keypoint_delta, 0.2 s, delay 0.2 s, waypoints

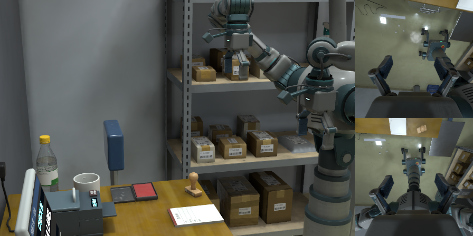R 177 290 1442, 0 100 0, -32 0 95, 96. L 333 384 1102, 0 100 0, -32 0 95, 96. Base. Camera 694, 0 28 96, 100 0 0

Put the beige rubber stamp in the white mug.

R500500501499500499499500499 L499500501501500499501499499 B605506556
